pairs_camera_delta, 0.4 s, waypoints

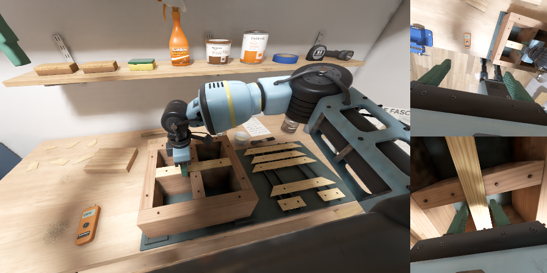R -75 108 490, -1 77 64, 19 63 -75, 47. L -336 -111 192, 0 76 65, 98 -13 15, 110. Base. Head -12 40. Camera 563, 0 -77 -64

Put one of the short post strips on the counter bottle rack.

R: position x=+0 y=-5 z=-4 rotation rx=-0.1 ry=+0.0 rz=+0.0 grip=+1 | L: position x=+0 y=+0 z=+0 | base forward=+0 left=+0 turn_left=+0.0
